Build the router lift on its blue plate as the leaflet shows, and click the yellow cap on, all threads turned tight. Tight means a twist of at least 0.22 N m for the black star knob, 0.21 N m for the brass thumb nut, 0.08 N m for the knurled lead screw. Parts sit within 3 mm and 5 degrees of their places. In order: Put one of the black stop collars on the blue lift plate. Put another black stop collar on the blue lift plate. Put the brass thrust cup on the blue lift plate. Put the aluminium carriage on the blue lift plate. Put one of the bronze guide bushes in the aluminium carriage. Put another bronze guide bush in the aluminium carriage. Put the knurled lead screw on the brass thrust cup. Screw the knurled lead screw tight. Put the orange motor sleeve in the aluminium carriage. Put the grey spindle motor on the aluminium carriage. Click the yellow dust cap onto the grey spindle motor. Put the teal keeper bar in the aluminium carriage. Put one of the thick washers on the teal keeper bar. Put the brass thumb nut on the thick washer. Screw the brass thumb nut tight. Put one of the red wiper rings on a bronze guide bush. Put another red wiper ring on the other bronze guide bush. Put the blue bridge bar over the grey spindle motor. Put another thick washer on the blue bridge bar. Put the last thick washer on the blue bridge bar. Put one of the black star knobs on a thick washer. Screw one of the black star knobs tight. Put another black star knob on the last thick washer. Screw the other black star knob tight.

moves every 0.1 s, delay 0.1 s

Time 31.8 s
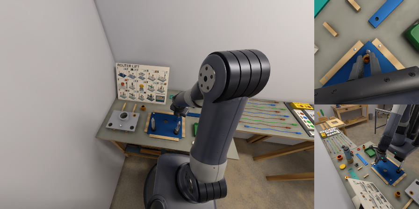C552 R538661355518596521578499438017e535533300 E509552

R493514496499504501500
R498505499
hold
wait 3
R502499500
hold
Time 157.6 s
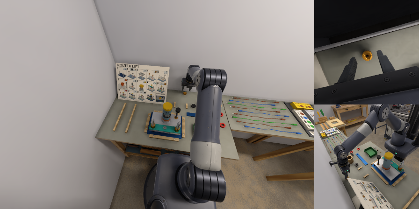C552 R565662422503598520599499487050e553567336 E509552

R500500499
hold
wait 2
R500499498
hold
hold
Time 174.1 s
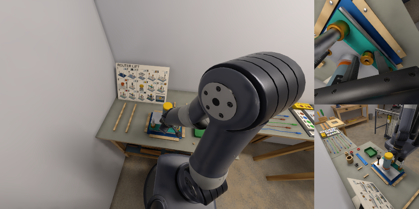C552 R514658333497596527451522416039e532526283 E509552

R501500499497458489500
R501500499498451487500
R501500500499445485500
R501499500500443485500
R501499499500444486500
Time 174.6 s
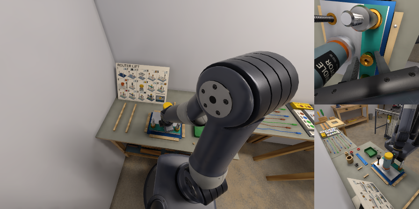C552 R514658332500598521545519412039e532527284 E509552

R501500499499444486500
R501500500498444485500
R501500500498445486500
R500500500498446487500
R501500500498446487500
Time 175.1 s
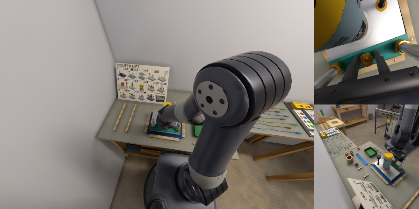C552 R515658332504598519599499486039e530527284 E509552

R501499499497445487500
R501499499497444486500
R501500500497443486500
R501500500496444486500
R501499500495443485500
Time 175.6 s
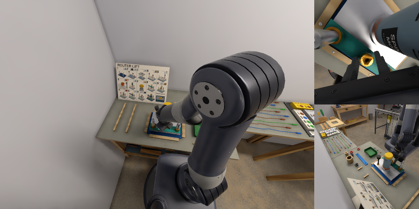C552 R515658332509598520557479580039e529527285 E509552

R501499500497444484500
R501500500499443484500
R501500499500444485500
R500499500500445486500
R500499500499446486500
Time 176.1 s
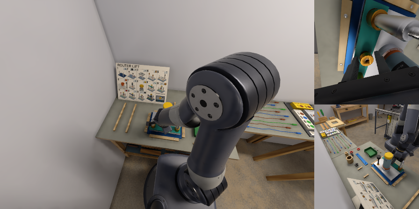C552 R515658333513595528451481585039e528527284 E509552

R501500500499447486500
R501500500499447487500
R500499500499449488500
R500499500498452488500
R501500500498456489486
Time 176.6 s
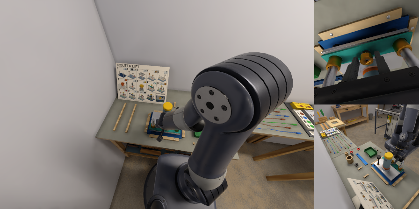C552 R515658333505594535400504504039e529527282 E509552

R501500500499471493500
hold
hold
R501499500500500500500
hold
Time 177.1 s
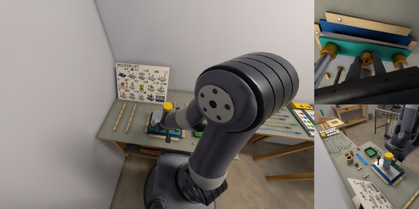C552 R515658333501594534405512470028e531526282 E509552

R501499500500500500495
hold
hold
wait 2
R501499500501519505500
R501499500502537509500
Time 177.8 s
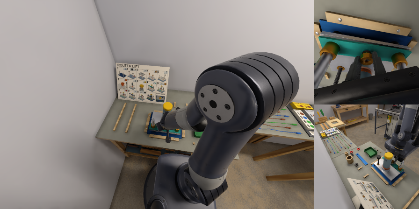C552 R515658333501594534405512470028e531526282 E509552

R501499499502546510500
R501500499502550511500
R501500499502552513500
R501501499502553516500
R500500499501554516500
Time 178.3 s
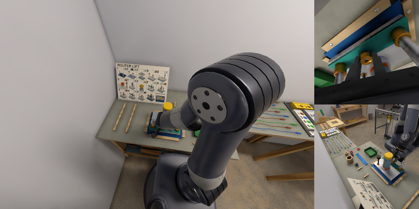C552 R515658333513594532421490560028e527527283 E509552

R500500500501555516500
R500500500502556516500
R500500500502556516500
R501500500503556516500
R501499500505556515500
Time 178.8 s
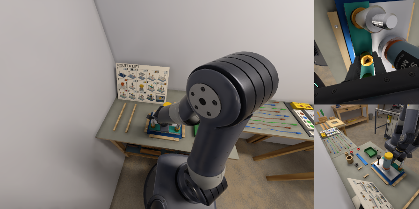C552 R515658332512597520518479596029e528528285 E509552

R501499500506556514500
R501499500505556514500
R500499500504556514500
R501499500503555514500
R501500500503555514500
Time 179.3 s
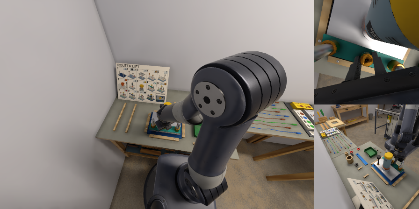C552 R515658332506598519592487536028e530527285 E509552

R501500500502554513500
R501500500502554513500
R500500500502554514500
R500500500502556515500
R500499500501557516500
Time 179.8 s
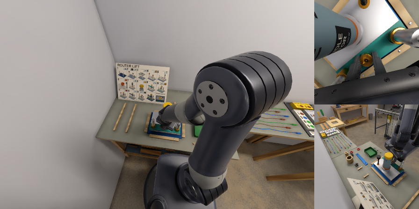C552 R515659332502598520570513430028e531527284 E509552

R500499500501556516500
R500499500501556516500
R500499501502553515500
R501499501503547513500
R501499501504541510500
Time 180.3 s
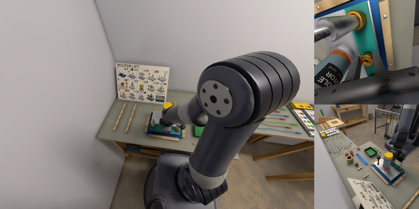C552 R514659332496597522480521404029e532527284 E509552

R501499500503526506500
R500499500502510503500
hold
hold
R501499500500500500510
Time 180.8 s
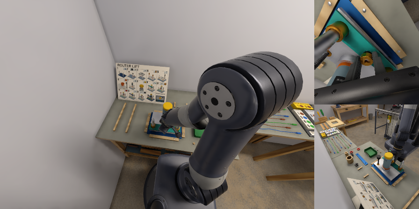C552 R514659332496596528441521422029e532526283 E509552

hold
hold
hold
R501500500500498499500
R501500500499483495500
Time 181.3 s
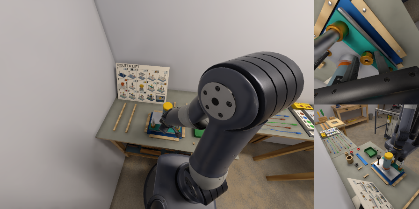C552 R514658332497596528442521421039e532526283 E509552

R500500499497467491500
R500500499497458489500
R501500500498451487500
R501499500499446486500
R501499500500443485500
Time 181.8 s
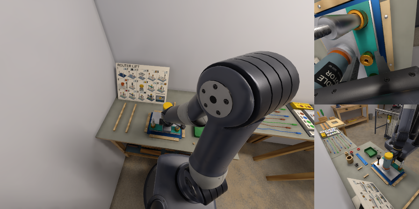C552 R514659332498598521513521403039e532527284 E509552

R501500499500443485500
R501500499499444485500
R501500499498445486500
R501500500498446487500
R501500500498445487500
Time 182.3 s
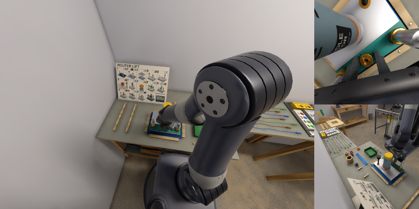C552 R515658332503598519594504466039e530527285 E509552

R501499500498445487500
R500499500497446487500
R500500500497445486500
R501500499497444486500
R502499499496444486500
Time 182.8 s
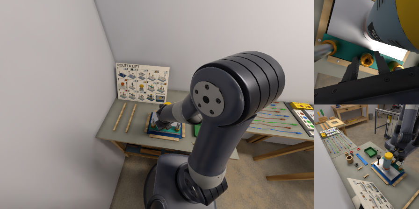C552 R515658333508598519581483556039e529527285 E509552

R501499499495443485500
R501500500497444485500
R501500500499443484500
R501500500500444485500
R500499500500444485500
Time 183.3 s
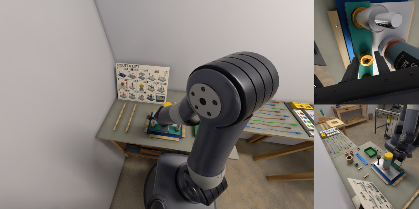C552 R515658332513596524483478596039e528528284 E509552

R501499500500446485500
R500499500499447486500
R500500500498448487500
R501500500498449488500
R501499500498452489500
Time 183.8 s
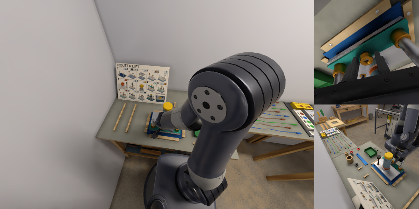C552 R515658333507594534403499523039e529527283 E509552

R501499500498456490486
R500500500499472493500
R500500500500489497500
hold
hold
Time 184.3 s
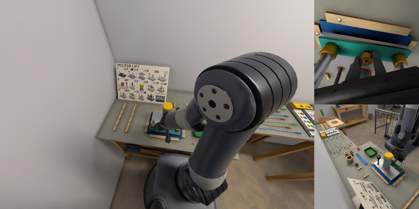C552 R514658333501594534405512470028e530526282 E509552

R501499500500500500495
hold
hold
R501499500501519505500
R501500500502538509500
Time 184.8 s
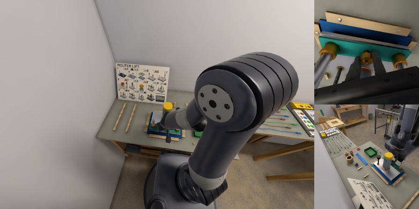C552 R515658333501594534406512469028e531526282 E509552

R501500500502546511500
R501500499502550512500
R501500499501552513500
R501500499501553515500
R501500500502554515500
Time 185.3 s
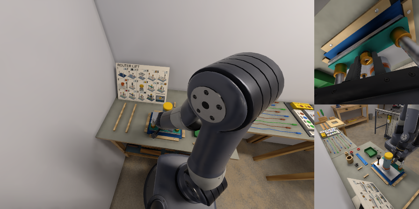C552 R515658333512594532415492552028e528527283 E509552

R501500500502554515500
R501500500501555516500
R500500500502556516500
R500499500503557516500
R500499500505557515500
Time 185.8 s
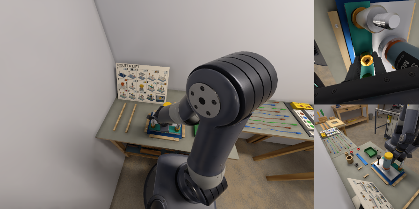C552 R515659332512597520518478596029e528528285 E509552

R501499500506557515500
R501499500505556514500
R501499500504555514500
R501499500503556514500
R501500500503555513500
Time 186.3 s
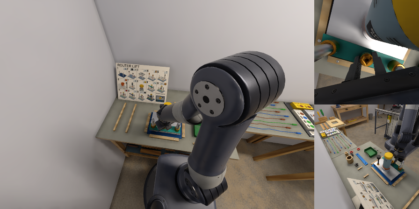C552 R515659332505598519596490526028e530527285 E509552

R501500500502555513500
R501500500502554513500
R500499500502555514500
R500499500502555515500
R500499500502556516500
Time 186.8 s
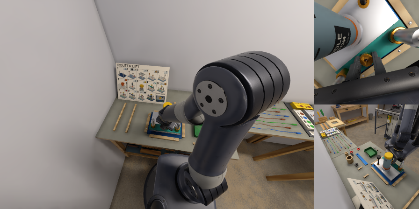C552 R515659332502598520570513430028e531527284 E509552

R500500500501556516500
R500500500501556516500
R501500501502552514500
R501499501503546512500
R501499501504541511500
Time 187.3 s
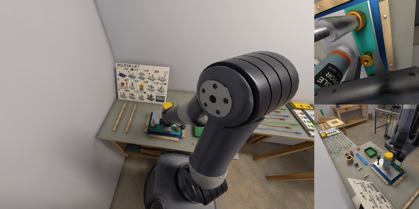C552 R514659332496597523471521407029e532527284 E509552

R500499501503526507500
R500499500501510503500
hold
hold
R501499500501500500510
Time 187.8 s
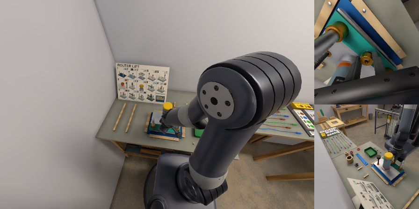C552 R514659332497596528442520422029e532526283 E509552

hold
hold
R501500500
R501500500499491498500
R501500500498475493500
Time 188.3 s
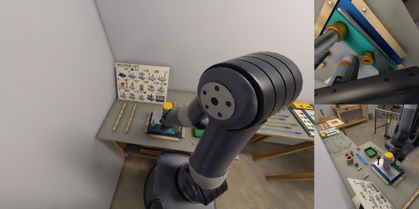C552 R514659333496596528443521421039e532526283 E509552

R501500499497463490500
R500500499497454488500
R501500499499447485500
R501500499500444485500
R501499500500443485500
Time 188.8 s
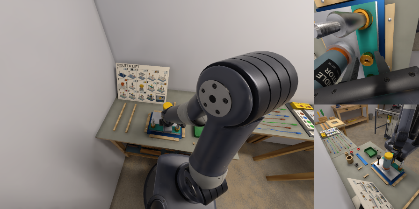C552 R514659332498598522513522403039e532527284 E509552

R501499500499444485500
R501500500499445485500
R501500499498446486500
R500500499498446487500
R501500500498446488500
